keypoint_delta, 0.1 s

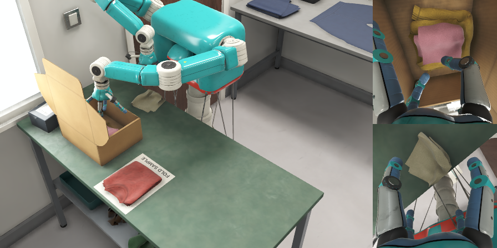R -207 1108 1681, 0 100 -1, 68 0 73, 126, tips 0 -73 123, 73 0 123, 0 73 123, -73 0 123. L -390 1115 1418, -11 99 -8, -8 -9 -99, 34, tips 0 24 123, 97 0 108, 0 -24 123, -96 0 109. Base. Camera 1257, -2 64 76, 100 3 0

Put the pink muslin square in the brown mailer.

R500500500t500500500i500500500m500500499r501500500 L497503493485497494502501500t500500500i500500500m500500500r499500499 B500500500
